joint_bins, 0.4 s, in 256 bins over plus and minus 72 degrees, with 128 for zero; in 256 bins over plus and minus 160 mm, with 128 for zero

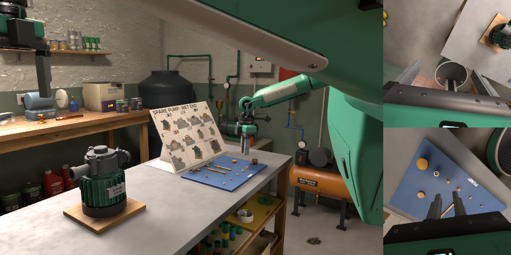R joints 67 96 -89 102 -92 68 -25, 399 -631 911, 1 1 -100, -52 86 0, 24. L joints 114 33 -99 80 -71 97 -133, 657 192 1225, 0 0 -100, 0 -100 0, 110. Torso joints 688. Base. Camera 229 518 1265, 33 -92 -21, -94 -34 -1

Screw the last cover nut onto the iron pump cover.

130 130 118 120 131 119 100 55 128 128 128 128 128 128 128 255 127 128 128 128
